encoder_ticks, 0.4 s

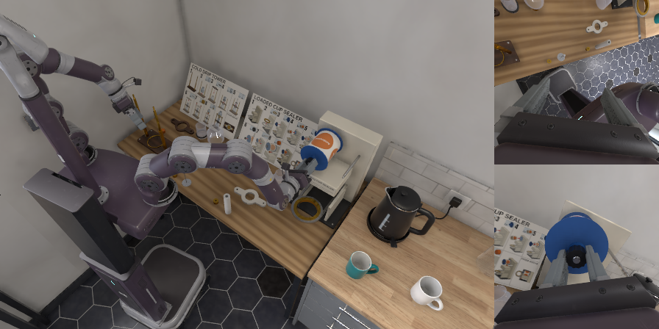R joints 67 51 26 79 -57 -77 165, 445 -629 345, 98 -21 0, -17 -81 57, 34. L joints -13 -7 -1 142 37 43 129, 280 45 437, 6 -43 -90, -62 -73 30, 94. Torso joints 917. Base. Camera -413 -777 1352, 57 28 -77, 44 -90 -1
2811,2631,2344,2949,1397,1176,3925,34,1903,1963,2035,3665,2465,2536,3515,94,917,0,0,2048

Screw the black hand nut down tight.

2813,2629,2347,2947,1396,1177,3892,48,1906,1964,2035,3665,2465,2537,3512,94,917,0,0,2048
